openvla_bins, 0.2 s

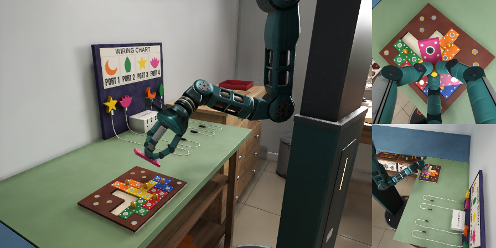R -103 84 729, -58 81 5, 19 7 98, 6, tips 0 -11 151, 10 6 152, -10 6 152. Base. Camera 444, 0 -95 -33

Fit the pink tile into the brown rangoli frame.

111 140 111 148 100 101 53 128 128 128 128 128 128 128 128 128 128 128 128
